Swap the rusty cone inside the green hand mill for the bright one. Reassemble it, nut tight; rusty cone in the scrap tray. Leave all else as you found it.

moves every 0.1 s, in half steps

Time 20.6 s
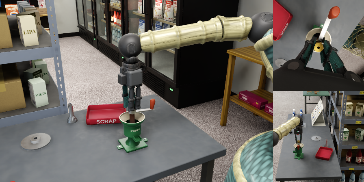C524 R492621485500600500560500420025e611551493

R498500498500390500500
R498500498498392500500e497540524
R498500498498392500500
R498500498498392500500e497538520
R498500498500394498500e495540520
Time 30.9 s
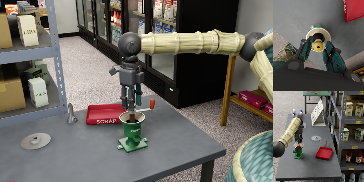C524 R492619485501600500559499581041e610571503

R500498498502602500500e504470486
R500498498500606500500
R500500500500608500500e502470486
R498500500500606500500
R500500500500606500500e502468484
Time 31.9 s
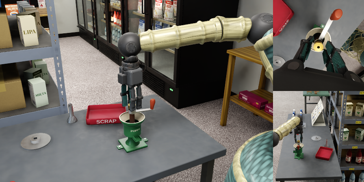C524 R492620485500600499550499414041e611552494

R500498500500612502500e500458474
R498498498500612500500
R498500500500612500500e494456467
R500500500500612500500
R502500500500610500500e493454463
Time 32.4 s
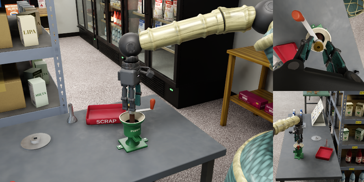C524 R492620485499600499451499413041e610540485

R500498498500610500500e489452460
R498500498500612500500e486450454
R500498500502612500500e483450449
R500498500502612500500
R500498500500612500500e476448440
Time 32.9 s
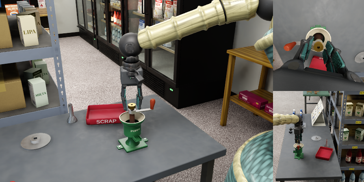C524 R492620485499600500400499499041e606526472

R500500498500612500500
R500500500500612500500e469452433
R500498500500612500500e467456433
R498498500500610500500
R498500498502604500500e460460426
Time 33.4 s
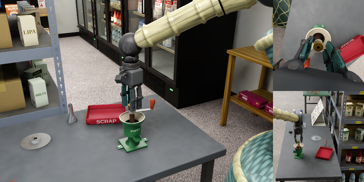C524 R492620485500600500448500585041e597513454

R500500498502592500500
R502500500500566500500
R500498500500532500500
hold
R500500500
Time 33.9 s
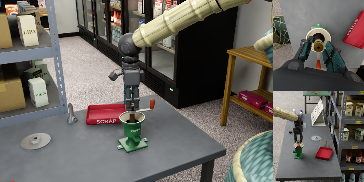C524 R492620485500600501485499599041e591508443

hold
hold
R500500498500492500460
R500500498500478500500e513508522
R500500500500442500500
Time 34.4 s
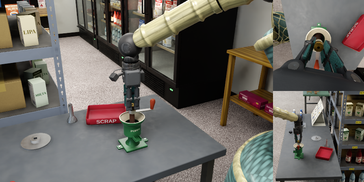C524 R492620485500600501473499596026e592509445

R500500500500408500500e541532570
R500500500500392500500
R500498500498388500500e542548580
R498498498498386500500e540554580
R498498498498388500500
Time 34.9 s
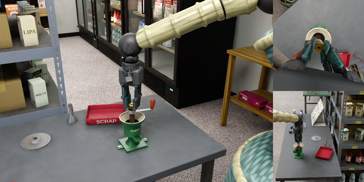C524 R492620485500600501404500528025e602519464

R500498498498388500500e529554569
R500498498498388500500
R500498498498388500500e522556562
R500498498498388500500
R500498498498388500500e515556551
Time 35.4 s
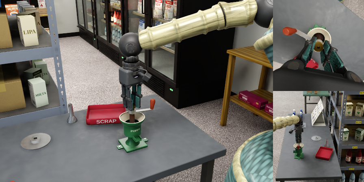C524 R492620485499600500427500431025e609533480

R500498498500388500500
R500496498498388500500e508552544
R500496498500388500500e505552541
R500496498500388500500
R500496498500388500500e502546531
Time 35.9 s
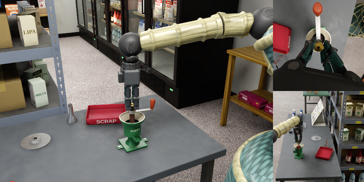C524 R492620485500600500523500403025e611546490

R500496498498388500500
R500496498498388500500e500544528
R500496498500390500500
R500496498500394500500e499540522
R500496498500394500500
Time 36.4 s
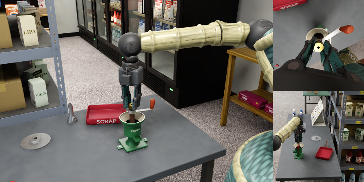C524 R492620485500600500595500468025e611558497

R500496498500394500500e497538520
R500494498500392498500
R500494498500392498500e496534518
R500494498500394500500
R500494498498394498500e496532514
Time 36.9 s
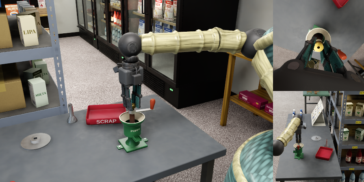C524 R492620485500600500579500562025e610567502

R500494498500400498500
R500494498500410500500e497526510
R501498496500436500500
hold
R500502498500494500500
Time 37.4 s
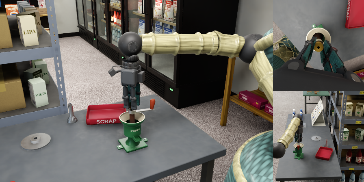C524 R492619485500600501533499594025e610572504

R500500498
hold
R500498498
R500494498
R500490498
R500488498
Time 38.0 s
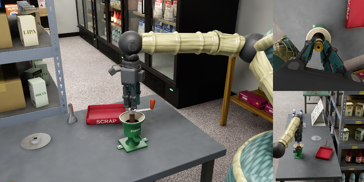C524 R492618484500600501533499594025e610572504

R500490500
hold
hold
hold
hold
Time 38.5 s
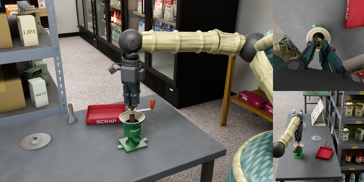C524 R492617484500600501533499594004e610571504

hold
R500500500500500500540
R500496500500500500540
R498492498500500500540
R498492498500500500523
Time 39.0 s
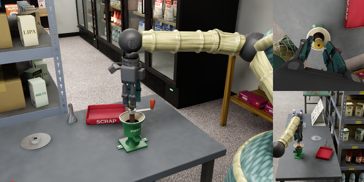C524 R492616484500600501533499594044e610571504

R500494500
hold
hold
hold
R498506498500512498500
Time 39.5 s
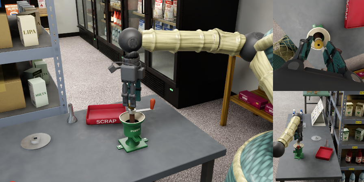C524 R492616485500600501534499594044e610571503

R498512498500526500500e498502502
R498516500500532500500e500504502
R500516500500532500500e502500500
R500514500500528500500e500500500
R498510498500522500500
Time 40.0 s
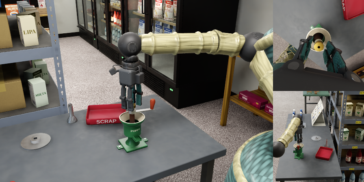C524 R492620484501600501558499582044e610571504

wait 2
R500498500500500500500
hold
R500500500
hold
R500500498500500500460
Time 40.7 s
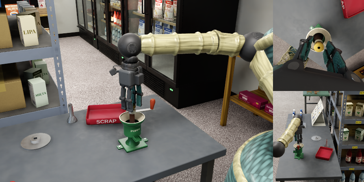C524 R492620484501600500560499580044e609571504

R500500500500500500460
R500500500500500500460
R498500498500500500471
hold
hold
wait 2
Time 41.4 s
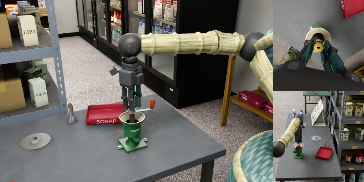C524 R492620485501600501561499580026e610571503

R498498498500492500500
R498498498500476500500
R498496498500462500500
R498496498498458500500
R498494498500460500500e499516506
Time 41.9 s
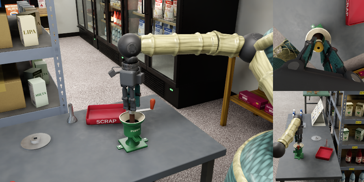C524 R492620485501600501539499592025e609572504

R498492498500460502500
R498492498500466502500
R500496498500482500500
hold
hold
hold
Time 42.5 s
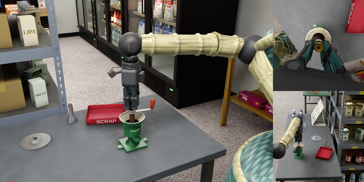C524 R492619484500600501521499598024e609574505

R500496498
R498494498
R498490498
R500490500
hold
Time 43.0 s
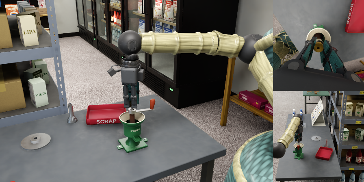C524 R492617484500600501521499598024e609573504

R500496500
hold
hold
R506484497
R517472494
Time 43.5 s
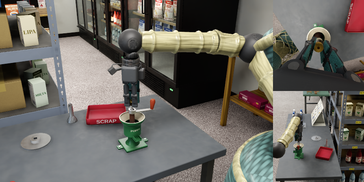C524 R493615484500600501521499598024e610572504

R540478485e536496501
R564498476e558508506
R580522475e574516508
R584540473e578522507
R580558473e576530508
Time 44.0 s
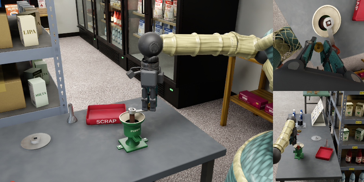C524 R511620478500600501521499598024e625574505

R572570475e568534507
R561580480e557540508
R551588481e547546508
R540594485500502500500e537546509
R530596490e527546510
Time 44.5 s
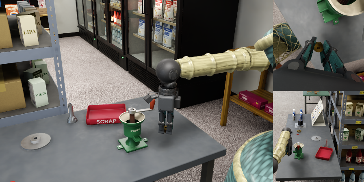C524 R526643473500600501521499598024e640585507

R519590493
R511578495
R504558499
R500542498
R500522498e501516504
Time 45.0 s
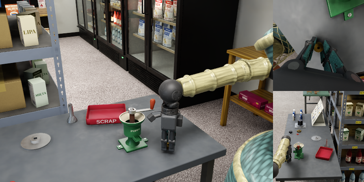C524 R528660472500600501522499598024e641593509

R500506498
hold
hold
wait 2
R498500502
hold
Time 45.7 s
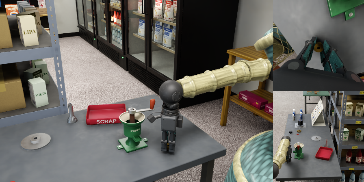C524 R528660472500600501522499598024e641594509

hold
R500498500
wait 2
R500502498
R500504498
R500508500
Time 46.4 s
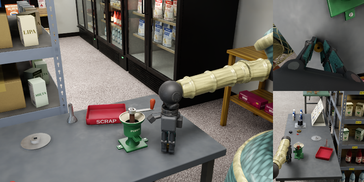C524 R528661472500600501522499598024e641594509

R498508500
R498508500
R500508500
R500508498
R500500500
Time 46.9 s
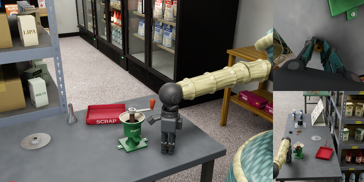C524 R528663472500600501522499598024e641595509

hold
hold
hold
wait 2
R500500498500500500523
hold
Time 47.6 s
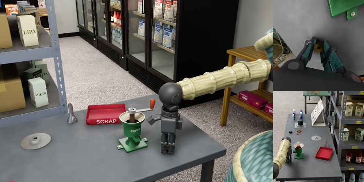C524 R528663472500600501522499598031e641595509

hold
hold
hold
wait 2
R498490500
R498478500
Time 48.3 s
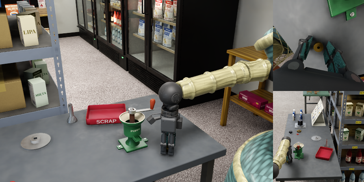C524 R528661473500600501522499598047e641594509

R498462500501500504500
R498448500501500508500
R498430500502502512500e528480490
R494416501506504519500e534482488
R485406504508504529500e544484486
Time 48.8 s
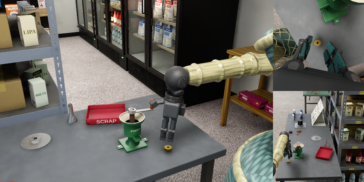C524 R526644473487599504523499597047e647589507

R479402505509506538500e553484483
R471404508510508546500e555494483
R460406513511508552500e553502485
R447412517511508556500e542504488
R437420522511508556500e527514496
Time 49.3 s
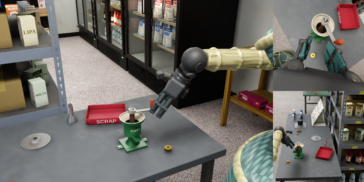C524 R516619476447583516531501595047e659587503

R424438526509506550500
R413460529506504543500
R413480529505504535500
R424500524505502525500e459520517
R443512518504502517500
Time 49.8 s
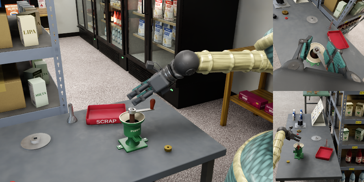C524 R496611484425562522533506594047e654590505

R460520513502502512500
R477514505501500508500
hold
hold
R500502500
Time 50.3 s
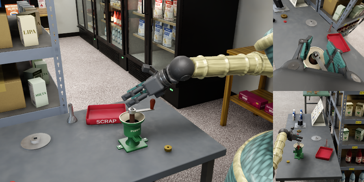C524 R492614485422558523533507594047e650593507

hold
hold
R500518500500502500500
R500534500500504498500
R500538502e497520506
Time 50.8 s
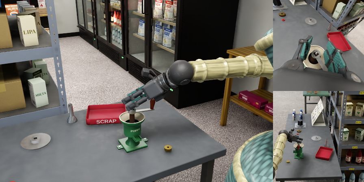C524 R492618485423559524534507594047e650594507

R500528500500500500500
R500516498
hold
hold
hold
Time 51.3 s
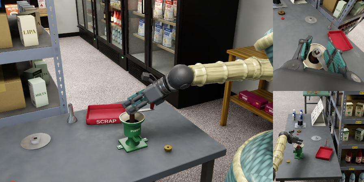C524 R492621485423558524534507594047e650597508

R500500500500500500460
R500500500500500500460
R500500500500500500460
R498500500500500500490
R498500500500500500490
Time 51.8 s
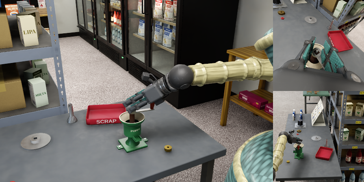C524 R492622485423559524534507594028e650597508

R500500500500500500490
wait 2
R498498500
R498488500
R500476498
R500468498
R502466500
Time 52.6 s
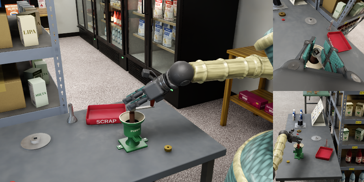C524 R492617485422558524534507594028e650594507

R511472508
R526484514e527502492
R545506526502500498500e550522491
R560530536
R571548544501500496500
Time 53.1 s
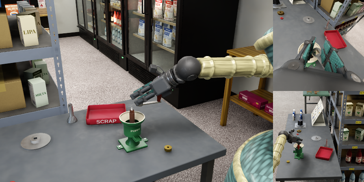C524 R501617491423559525534506594028e661597504

R574560546501502492500
R571570544503502492500e574540474
R563580539503502492500e566548477
R556586534503502492500
R547592527503502494500
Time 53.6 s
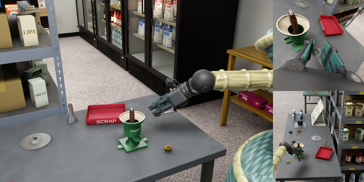C524 R519636502427563527536502593028e680607498

R532590518503502494500
R519582511
R509566505e508526497
R504548501500500498500
R502524498
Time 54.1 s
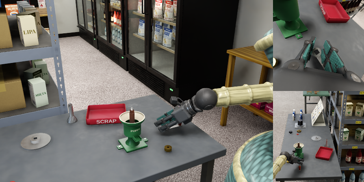C524 R524656505428564528536500593028e685614495

R498506498
hold
hold
R500500500
R500502500
R500506500
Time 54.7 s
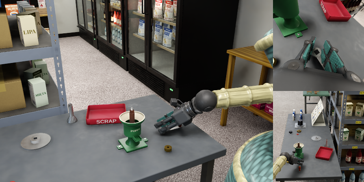C524 R524657505429564528537500593028e685615495

R500508500
R498508498
R498508498
R500508500
R500500500
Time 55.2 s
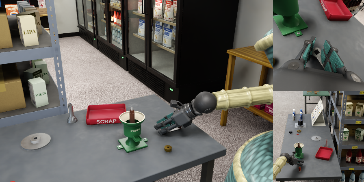C524 R524659505429564528537500593028e685615496

hold
hold
hold
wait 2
R498500500502500500513
hold
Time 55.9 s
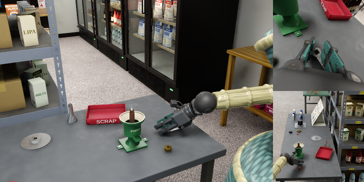C524 R524659505429564528537500593028e685615496

hold
R500498500
hold
hold
R500496498
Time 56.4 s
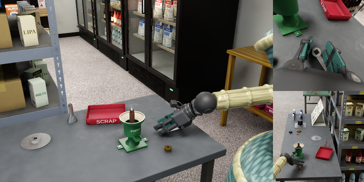C524 R524659505429564528537500593041e685615496

R500486498
R498472498
R496452497500502500500
R492436497500504500500
R483418490500506500500
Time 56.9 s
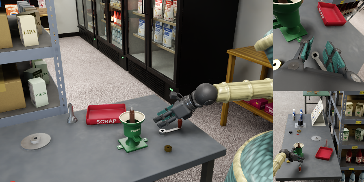C524 R523647504429564530538500592041e684611496

R472406484500508500500e465468517
R459404476502510502500
R450410469502512502500
R440414464502514502500
R433420459501514504500e405446528
